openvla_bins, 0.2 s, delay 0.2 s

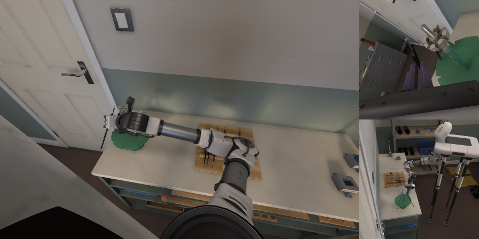R -297 9 638, -73 -1 69, 69 2 73, 8. Base. Head 30 47. Camera 709, 0 -68 -73

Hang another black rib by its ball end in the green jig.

131 132 134 128 129 129 1 128 128 128 128 128
